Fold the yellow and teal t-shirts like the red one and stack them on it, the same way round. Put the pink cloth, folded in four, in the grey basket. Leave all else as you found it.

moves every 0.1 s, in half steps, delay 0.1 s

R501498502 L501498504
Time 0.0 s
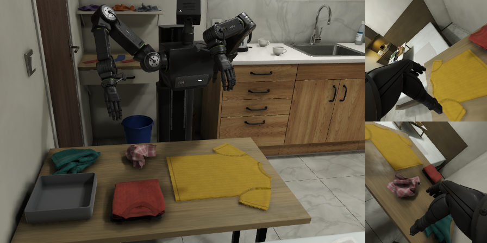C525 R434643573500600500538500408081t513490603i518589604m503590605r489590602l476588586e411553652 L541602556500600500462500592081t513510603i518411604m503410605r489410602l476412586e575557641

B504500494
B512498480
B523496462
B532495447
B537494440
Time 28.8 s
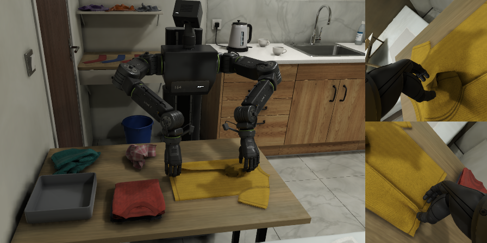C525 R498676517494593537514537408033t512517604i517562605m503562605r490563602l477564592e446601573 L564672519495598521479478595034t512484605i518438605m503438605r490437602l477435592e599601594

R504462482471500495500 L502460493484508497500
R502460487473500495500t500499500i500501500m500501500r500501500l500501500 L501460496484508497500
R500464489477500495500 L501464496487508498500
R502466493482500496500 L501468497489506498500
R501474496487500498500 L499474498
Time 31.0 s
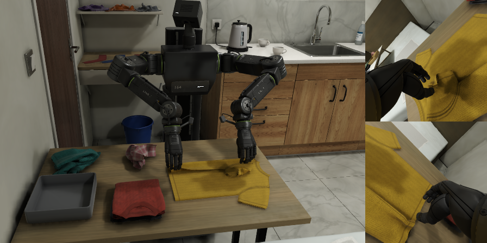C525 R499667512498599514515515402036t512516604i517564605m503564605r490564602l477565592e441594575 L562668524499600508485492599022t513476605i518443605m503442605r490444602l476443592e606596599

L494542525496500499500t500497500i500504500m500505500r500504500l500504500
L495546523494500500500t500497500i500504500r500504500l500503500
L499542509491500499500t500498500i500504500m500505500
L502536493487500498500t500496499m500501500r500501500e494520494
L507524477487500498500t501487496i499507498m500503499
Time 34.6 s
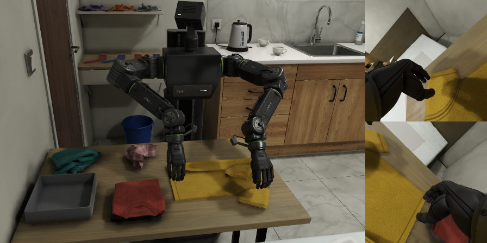C525 R502667494498599514515515402036t512516604i517564605m503564605r490564602l477565592e444594557 L571671484502599486486514598024t513479604i518442606m503443605r490442602l477440592e601603576

B519500500
hold
hold
hold
hold
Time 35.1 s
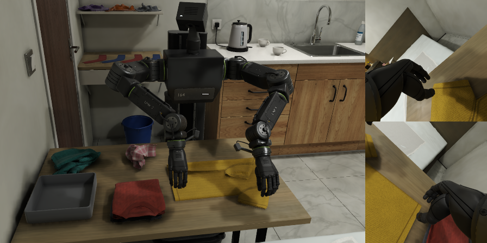C525 R503666485498599514515514402036t512516604i517564605m503564605r490564602l477565592e444593548 L572670476502599486486514598024t513479604i518442606m503443605r490442602l477440592e603603567

hold
hold
hold
R499496504
hold
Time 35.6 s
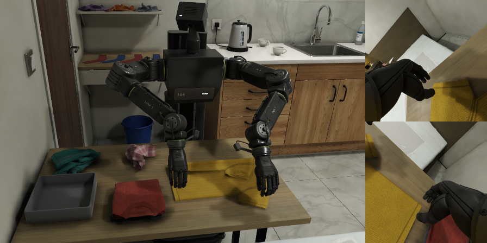C525 R503667485498599514515514402036t512516604i517564605m503564605r490564602l477565592e445594548 L572670476502599486486514598024t513479604i518442606m503443605r490442602l477440592e603603567

hold
R501500502
R499502503498500501500 L499500503502498499500t500501500i500499500m500499500r500499500l500499500
R499506503496500499500 L497502503503494501500
R499510503 L495506504505492502500t500502500i500498500m500498500r500498500l500498500
R499518503493500498500 L492510503507488502500t500502500
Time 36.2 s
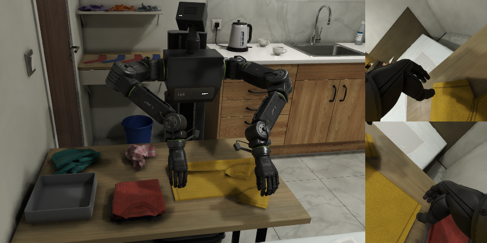C525 R503667485498599513515513402036t512516604i517564605m503564605r490564602l477565592e445594548 L572670476502599487485513598025t512479604i518442606m503442605r490441602l477440592e603603567

R499522503491500499500 L492514503510486503500t500503500i500498500m500498500r500498500l500498500
R499526504487500498500 L492516503511484502500i500498500m500498500l500498500
R499528504487500498500 L492518503512482504500t500502500m500498500r500498500l500498500
R499530504487500498500 L494518502512480504500t500502500i500498500m500497500r500498500l500498500
R499530504487500498500 L495522504512480504500t500502500i500498500l500498500
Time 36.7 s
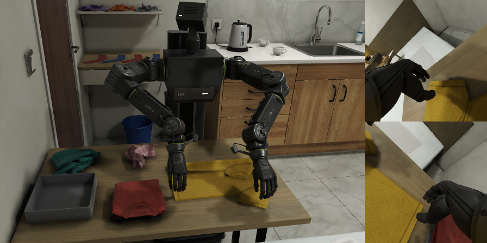C525 R502671485499600507515507401036t512516604i517564605m503564605r490564602l477565592e444596548 L570673476501600493475507597031t512482604i518439606m503439605r490438602l477437592e599605565

R499530504489500498500 L497524503511484502500
R499530503 L499524503r500499500
R499530504 L499524503504494501500
R499528503 L501524504
R499522503 L501520504
